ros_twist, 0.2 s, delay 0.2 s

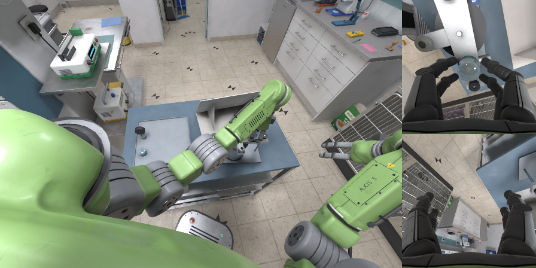R 494 -352 341, 41 -15 -90, 3 99 -15, 126, tips 18 -74 147, 18 74 147, -18 74 147, -18 -74 147. L 561 -48 205, 0 0 -100, 99 16 0, 44, tips 19 30 147, 18 -30 147, -18 -29 146, -18 30 147. Base. Head 23 57. Camera 98 26 823, 50 21 -84, 39 -92 0

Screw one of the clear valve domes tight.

right_twist: {linear: {x: 0.000, y: 0.000, z: 0.000}, angular: {x: 0.00, y: 0.00, z: 0.00}}
right_gripper: {position: 0.126}
right_thumb: {thumb_x: 0.000, thumb_y: 0.000, thumb_z: 0.000}
right_index: {index_x: 0.000, index_y: 0.000, index_z: 0.000}
right_middle: {middle_x: 0.000, middle_y: 0.000, middle_z: 0.000}
right_ring: {ring_x: 0.000, ring_y: 0.000, ring_z: 0.000}
left_twist: {linear: {x: -0.001, y: -0.003, z: 0.003}, angular: {x: 0.00, y: 0.00, z: 1.92}}
left_gripper: {position: 0.044}
left_thumb: {thumb_x: 0.000, thumb_y: 0.000, thumb_z: 0.000}
left_index: {index_x: 0.000, index_y: 0.000, index_z: 0.000}
left_middle: {middle_x: 0.000, middle_y: 0.000, middle_z: 0.000}
left_ring: {ring_x: 0.000, ring_y: 0.000, ring_z: 0.000}
cmd_vel: {linear: {x: 0.000, y: 0.000}, angular: {z: 0.00}}
head: {pan: 0.00, tilt: 0.00}
